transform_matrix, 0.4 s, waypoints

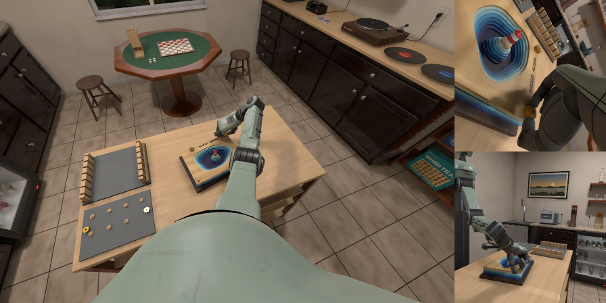R 758 -93 63, 33 9 -94, -15 99 4, 10, tips 22 35 129, 23 76 131, 8 52 89, -13 48 79. Base. Camera 103 -11 796, 59 -9 -80, -15 -99 0
matrix: -0.932 -0.150 0.329 0.758 -0.128 0.988 0.090 -0.093 -0.339 0.042 -0.940 0.063; gripper: 0.010; thumb: 0.022 0.035 0.129; index: 0.023 0.076 0.131; middle: 0.008 0.052 0.089; ring: -0.013 0.048 0.079
base: 0.000 0.000 0.000

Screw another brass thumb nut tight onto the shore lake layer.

matrix: -0.935 -0.060 0.348 0.759 -0.043 0.997 0.056 -0.094 -0.351 0.038 -0.936 0.063; gripper: 0.000; thumb: 0.022 0.043 0.126; index: 0.025 0.067 0.127; middle: 0.008 0.052 0.083; ring: -0.013 0.048 0.073
